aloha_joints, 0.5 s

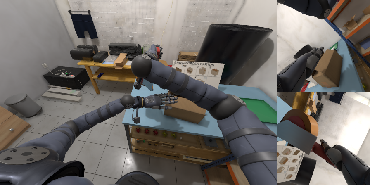R joints 83 -2 -70 94 -1 -104 -4, 605 41 1197, 68 -67 -28, 72 68 12, 0, tips 66 96 79, 22 47 83, 5 45 77, -11 42 71, -29 46 69. L joints 32 36 -45 117 57 -39 -13, 498 -4 942, 35 -45 -82, -33 76 -56, 29, tips 55 -104 74, 26 -143 97, 4 -154 102, -17 -145 97, -39 -121 88. Torso joints 681. Base. Head 17 43. Camera 130 25 1397, 70 22 -68, 30 -96 0
[0.556, 0.621, -0.782, 2.044, 0.990, -0.674, -0.231, 0.31, 0.055, -0.104, 0.074, 0.026, -0.143, 0.097, 0.004, -0.154, 0.102, -0.017, -0.145, 0.097, -0.039, -0.121, 0.088, 1.453, -0.031, -1.226, 1.648, -0.019, -1.809, -0.062, 0.00, 0.066, 0.096, 0.079, 0.022, 0.047, 0.083, 0.005, 0.045, 0.077, -0.011, 0.042, 0.071, -0.029, 0.046, 0.069, 0.681, 0.000, 0.000, 0.000, 0.300, 0.749]

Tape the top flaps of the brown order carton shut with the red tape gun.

[0.651, 0.164, -0.826, 1.773, 0.359, -0.973, 0.253, 0.31, 0.055, -0.104, 0.074, 0.026, -0.143, 0.097, 0.004, -0.154, 0.102, -0.018, -0.144, 0.098, -0.040, -0.123, 0.085, 1.580, -0.114, -1.331, 1.286, 0.194, -1.862, 0.005, 0.00, 0.064, 0.095, 0.079, 0.022, 0.046, 0.078, 0.005, 0.046, 0.073, -0.012, 0.042, 0.067, -0.029, 0.046, 0.068, 0.681, 0.000, 0.000, 0.000, 0.298, 0.749]
